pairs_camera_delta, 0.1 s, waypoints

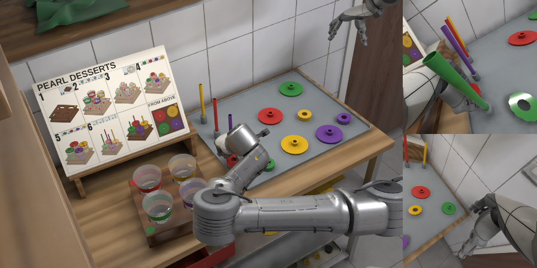R 523 -335 1571, 8 73 68, -80 -36 48, 104, tips 9 -10 133, 25 112 135, 6 113 135, -11 113 131. L 109 83 1473, 20 66 72, 55 53 -64, 28, tips 13 -19 134, 16 -80 135, 7 -47 76, -10 -44 67. Base. Camera 1112, -8 -73 -68

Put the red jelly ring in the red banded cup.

R: position x=+1 y=+0 z=+0 middle middle_x=+0 middle_y=+0 middle_z=+0 ring ring_x=+0 ring_y=+0 ring_z=+0 | L: position x=-35 y=-45 z=-63 rotation rx=-0.3 ry=-0.1 rz=+0.2 grip=-15 thumb thumb_x=+0 thumb_y=-3 thumb_z=+0 index index_x=+0 index_y=+4 index_z=+0 middle middle_x=+0 middle_y=+0 middle_z=-1 ring ring_x=+0 ring_y=-1 ring_z=-1 | base forward=+0 left=+0 turn_left=+0.0
